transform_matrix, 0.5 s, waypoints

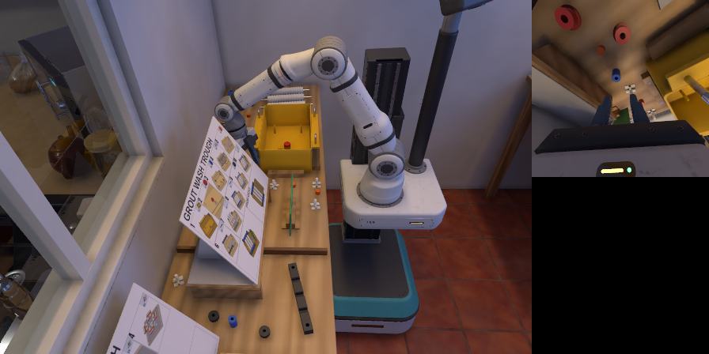R 39 -458 109, 16 30 -94, -86 50 1, 34. Base. Camera 1041 -267 964, -73 -11 -67, -8 99 -8
matrix: -0.478 -0.864 0.161 0.039 -0.810 0.504 0.300 -0.458 -0.340 0.013 -0.940 0.109; gripper: 0.034
base: 0.000 0.000 0.000

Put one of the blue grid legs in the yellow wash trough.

matrix: -0.465 -0.868 0.173 0.045 -0.812 0.496 0.307 -0.462 -0.352 0.002 -0.936 0.026
